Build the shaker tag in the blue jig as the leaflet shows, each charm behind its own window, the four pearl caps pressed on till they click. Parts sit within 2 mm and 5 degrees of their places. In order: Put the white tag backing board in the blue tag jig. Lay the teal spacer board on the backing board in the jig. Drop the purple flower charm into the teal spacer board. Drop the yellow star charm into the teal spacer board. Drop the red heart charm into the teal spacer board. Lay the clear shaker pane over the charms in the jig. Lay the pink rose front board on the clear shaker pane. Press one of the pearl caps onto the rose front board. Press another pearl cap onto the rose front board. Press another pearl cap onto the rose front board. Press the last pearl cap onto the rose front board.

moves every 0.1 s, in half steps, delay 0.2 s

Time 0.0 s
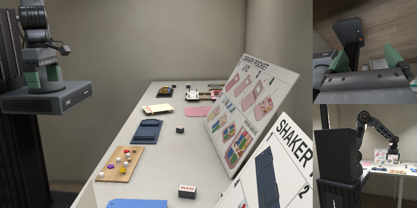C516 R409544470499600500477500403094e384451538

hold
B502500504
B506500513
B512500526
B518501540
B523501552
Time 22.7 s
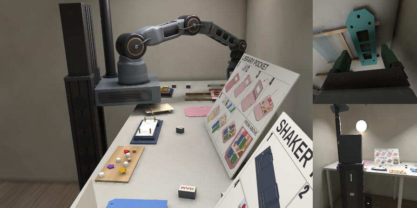C516 R610589647500600500599500489080e538509612

R500516500
R500510500
hold
R500502500
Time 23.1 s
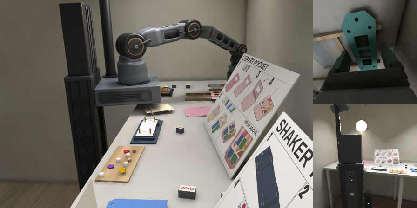C516 R610595647500600500599500489080e539514613

R500500500500500500460
R500500500500500500460
R500500500500500500460
R500500500500500500490
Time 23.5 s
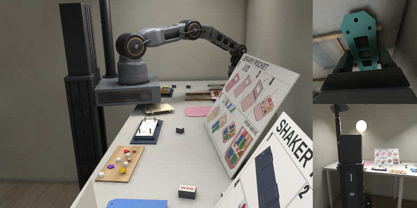C516 R610595647500600500599500489061e539514613

R500500500500500500490
R500500500500500500490
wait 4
R500486500
R498472496
R486458484
R472454466
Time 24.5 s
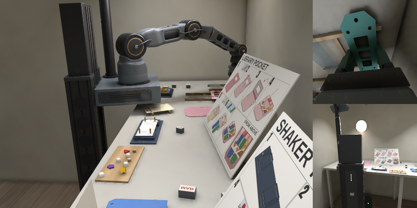C516 R610595647500600500599500489057e539514613

R456450445
R443454428
R438460417
R438466413
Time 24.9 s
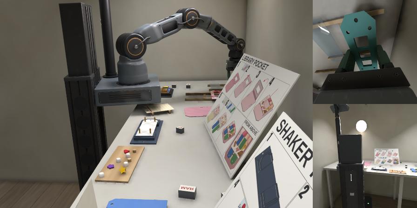C516 R606587642501600500599499489057e536498609

R439470411
R440474410
R442478408499502502500
R443482406
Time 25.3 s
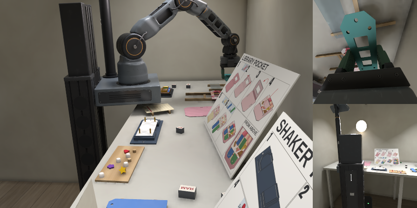C516 R594579625501600501599499489057e528478600

R444484404
R444486404
R444488404
R444490404
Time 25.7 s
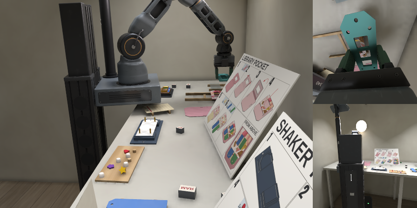C516 R580574604500600501599500489057e519467590

R444492404
R442494403
R441496405497500501500
R441498405
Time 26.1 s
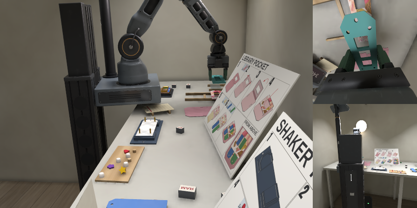C516 R569572586500600501599500489057e511460581

R441500405
R440502407
R437502407
R437504407
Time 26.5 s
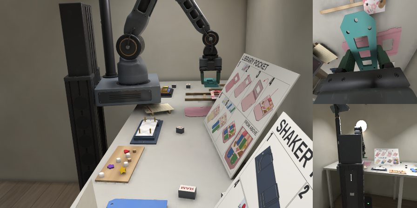C516 R555571564500600500599500488057e503456573

R434506408498502499500
R432508412
R429508412
R428510414
